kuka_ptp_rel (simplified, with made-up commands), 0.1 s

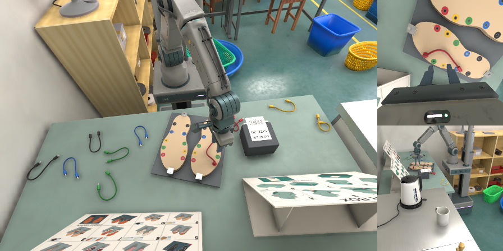R joints -15 28 5 99 -7 53 98, 554 152 892, 2 -5 -100, -97 -25 -1, 33. Torso joints 426. Camera 884 64 1516, -57 -2 -82, 8 99 -8

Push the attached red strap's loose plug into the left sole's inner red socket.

PTP_REL {A1 4.41, A2 -0.26, A3 2.83, A4 0.85, A5 4.79, A6 0.70, A7 -7.48}
GRIP(35.8)
